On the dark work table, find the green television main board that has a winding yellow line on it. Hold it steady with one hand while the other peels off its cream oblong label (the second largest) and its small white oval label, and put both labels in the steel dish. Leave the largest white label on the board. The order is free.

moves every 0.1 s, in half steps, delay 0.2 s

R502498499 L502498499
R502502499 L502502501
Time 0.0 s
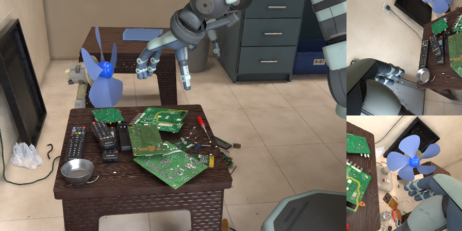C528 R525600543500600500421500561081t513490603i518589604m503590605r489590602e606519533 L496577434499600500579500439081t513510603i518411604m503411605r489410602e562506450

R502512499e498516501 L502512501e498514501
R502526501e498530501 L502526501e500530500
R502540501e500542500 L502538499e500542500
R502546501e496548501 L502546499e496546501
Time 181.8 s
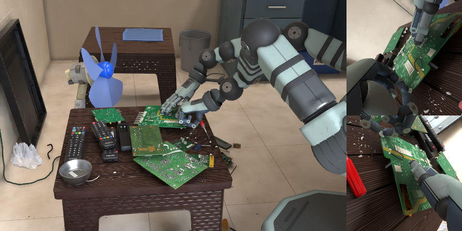C528 R513661556503600496414500449025t547587562i523621579m504629585r486622582e598589554 L511656524477597500595522479000t515469590i515452591m505463558r492466552e550568474

Ri500499502 Lm500500502
Ri500500501m500478518
hold
hold
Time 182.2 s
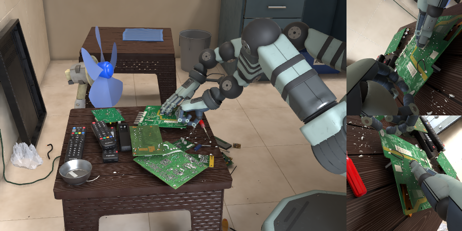C528 R513661556503600496414500449025t547587562i523621581m504630585r486622582e598589554 L511655524477597500595522479000t514470590i516451592m506464562r492467555e550567473

Rm500478518
hold
hold
Rm500478518 L498498501
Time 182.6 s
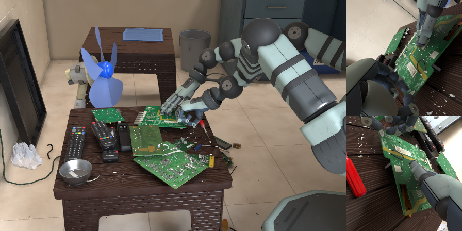C528 R513661556502600496414500449025t547587562i523621581m504629585r486622582e598589554 L511655524477597500595522479000t514470590i516451592m506464562r492467555e550567473

L496494501
L496492499
L494492500
L494492502
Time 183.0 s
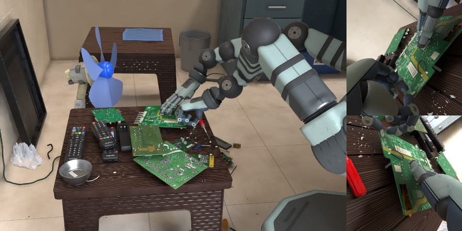C528 R513661556502600496414500449025t547587562i523621581m504629585r486622582e598589554 L510654524477597500595522479000t514470590i516451592m506464562r492467555e550567473

Rm500477518 L492492502
hold
hold
hold
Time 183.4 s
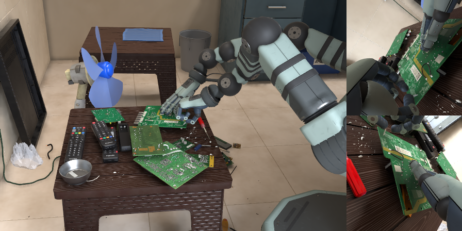C528 R513661556502600496414500449025t547587562i523621581m504629585r486622582e598589554 L509652524477597500595522479000t514470590i516451592m506464562r492467555e550566472

L499498498
L499494498
L500492500
L500490500
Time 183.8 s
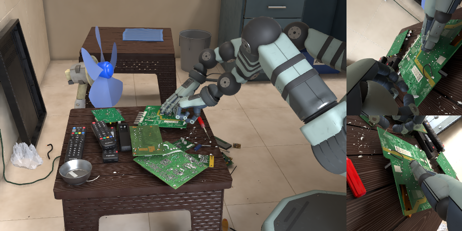C528 R513661556502600496414500449025t547587562i523621581m504629586r486622582e598589554 L509652524477597500595522479000t514470590i516451592m506464562r492467555e550566472

L498486501
L498484499
L498484501
L500484500
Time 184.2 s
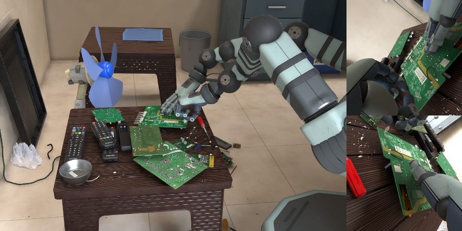C528 R513661556502600496414500449025t547587562i523621581m504629586r486622582e598589554 L509649524477597500595522479000t514470590i516451592m506464562r492467555e551564471

L500488500
hold
hold
hold
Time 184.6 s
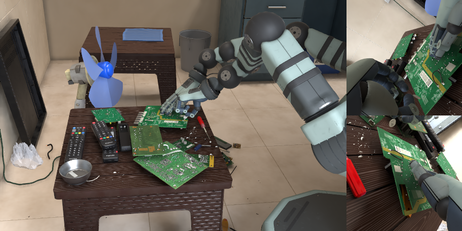C528 R513661556502600496414500449025t547587562i523621581m504629586r486622582e598589554 L509646524477597500595522479000t514470590i516451592m506464562r492467555e551563470

Rm500478518
hold
hold
hold
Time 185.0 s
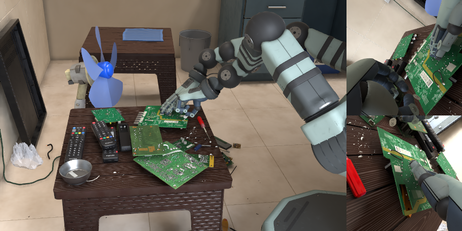C528 R513661556502600496414500449025t547587562i523621581m504629586r486622582e598589554 L509646524477597500595522479000t514470590i516451592m506464562r492467555e551563470

hold
Ri500498502
Rm500477519
Ri500499501
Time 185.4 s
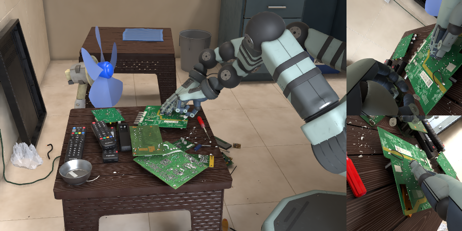C528 R513661556502600496414500449025t547587562i523621581m504629585r486622582e598589554 L509646524477597500595522479000t514470590i516451592m506464562r492467555e551563470

Ri500500499
R509526495i500501498 L498496499
R509520495m500477518 L498478499
R511512495i500501500 L492456494500502500500
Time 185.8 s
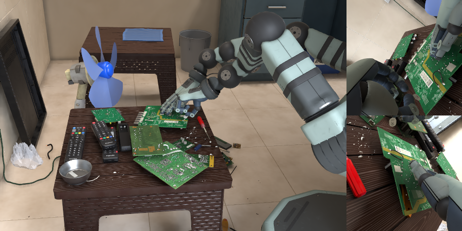C528 R513661556502600496414500449025t547587562i523620582m504629586r486622582e597589554 L509646524477597500595522479000t514470590i516451592m506464562r492467555e551563470

R511504495i500500501 L479434483501504502500
R510498497 L464424468502504501500
R510488497i500499500 L446430455503504503500e476468428
R508480498i500501499m502481514 L435448445503504503500
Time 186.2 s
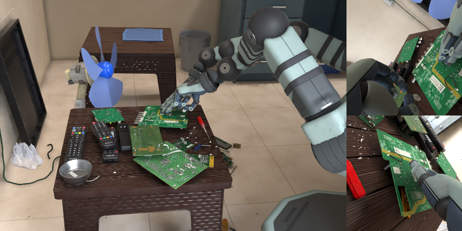C528 R513659555505600497414502449024t547587562i523621581m502626589r486622582e597588553 L506636522477597501595523478000t514470590i516451592m506464562r492467555e551556462

R506470498i500500499 L425464438503504503500
R508458500m501490506 L422472436501504502500
R513446501i500499501m500496502 L422480434501504502500
R523440500m500514490 L422484434503506503500
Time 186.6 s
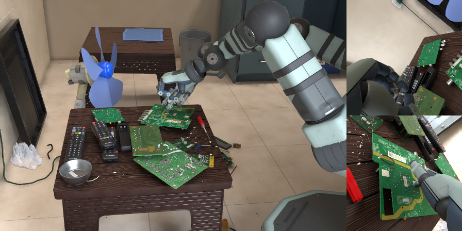C528 R514654555508600498414506449015t547587562i523621581m504608603r486622582e598584552 L492626510475597503594525475000t514470590i516451592m506464562r492467555e545552446

R535440499m499518487 L422490434503506503500
R543444499m499515488 L422492434503504503500
R550452501m500509492 L421494432503504503500
R550462501m500506494 L422498434503504503500e469528440
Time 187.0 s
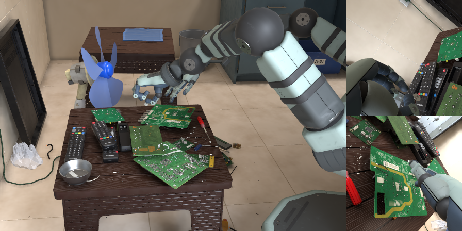C528 R520642555509600498414507449021t547587562i523621581m504621594r486622582e605573552 L475624497474596505592527472000t514470590i516451592m506464562r492467555e538554431

R544472501m500504496 L422500434501504504500e471532446
R535480501 L420504435501504504500
R521490501 L422506434503504503500
L422510436503504503500
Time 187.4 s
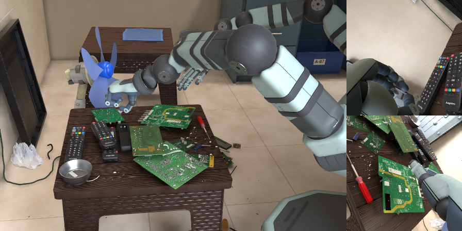C528 R529635555509600498414507449025t547587562i523620581m504628586r486622582e613565553 L458623483472596507591529470000t514470590i516451592m506464562r492467555e533560419

L422514436503506503500
L425524438
L432540442503504503500
L443556451501504504500
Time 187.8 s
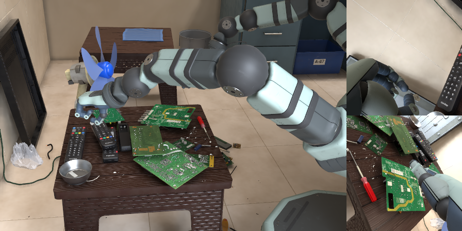C528 R531634556509600498414507449025t547587562i523620581m504629586r486622582e614564553 L441626469471595510589531467000t514470590i516451592m506464562r492467555e528567412

L459576465501504504500
L478586479503504503500
L491578490503504503500
L499554498
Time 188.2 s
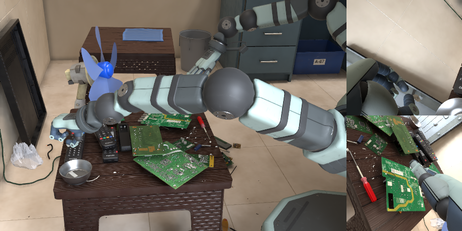C528 R531634555509600498414507449025t547587562i523620581m504629586r486622582e614564553 L430640461469595511588533465000t514470590i516451592m506464562r492467555e522578411

L502524501
hold
L502498501
hold
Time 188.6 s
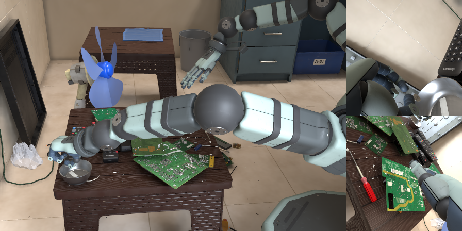C528 R531634556510600498414507449025t547587562i523620581m504629586r486622582e614564553 L430650460469594513587534464000t514470590i516451592m506464562r492467555e521582411

hold
hold
L504496501
L504494501
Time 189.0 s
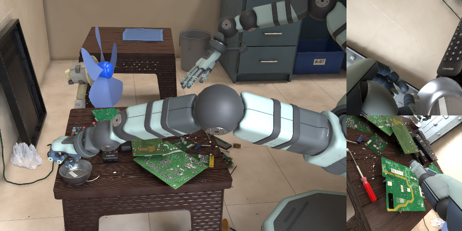C528 R531634556510600498414507449025t547587562i523620581m504629586r486622582e614564553 L430650460469594513587534464000t514470590i516451592m506464562r492467555e521582411

L504494501
hold
hold
hold
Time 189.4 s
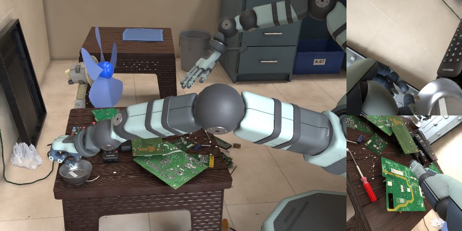C528 R531634556510600498414507449025t547587562i523620581m504629586r486622582e614564553 L430649460469594513587534464000t514470590i516451592m506464562r492467555e521581411

hold
hold
Lt500503500i499497500
Lt500506500i499493500
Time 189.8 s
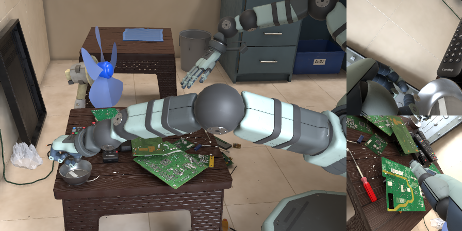C528 R531634555510600498414507449025t547587562i523620581m504629586r486622582e614564553 L430649460469594513587534464000t514470590i516451592m506464562r492467555e521581411

Lt500509500i499490500
Lt499510501i498489500
Lt499511501i499489500
Lt497511501i498489500
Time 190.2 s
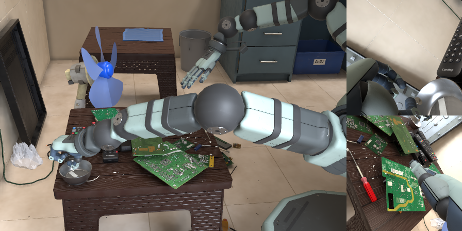C528 R531634555510600498414507449025t547587562i523620581m504629586r486622582e614564553 L430649460469594513587534464014t514479591i514441592m506463562r492467555e521581411

Lt499509501i499491501
Lt499507501
hold
Lt500502500
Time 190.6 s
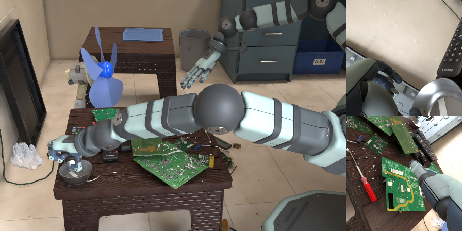C528 R531634556510600498414507449025t547587562i523620581m504629586r486622582e614564553 L430649460469594513587534464031t512491592i513430592m506463562r492467555e521581411

hold
hold
L502496499
hold
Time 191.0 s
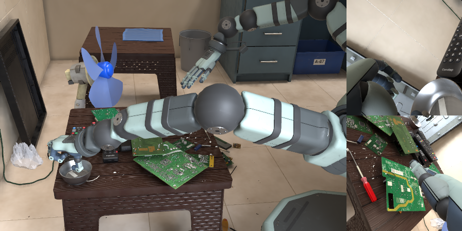C528 R531634556510600498414507449025t547587562i523620581m504629586r486622582e614564553 L430649460469594513587534464033t512492592i513429593m506463562r492467555e521581411

hold
hold
hold
L502496501
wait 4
